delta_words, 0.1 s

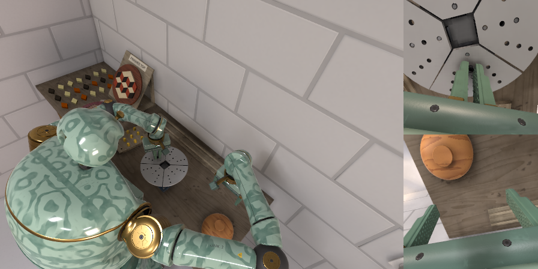R 180 800 411, 0 100 0, -72 0 69, 99. L -115 866 611, -1 100 0, -94 -1 -34, 9. Base. Camera 992, 8 75 66, 99 -10 0

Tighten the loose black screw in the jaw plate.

R right 0 L up 1 cw 2 close 3 B500500500
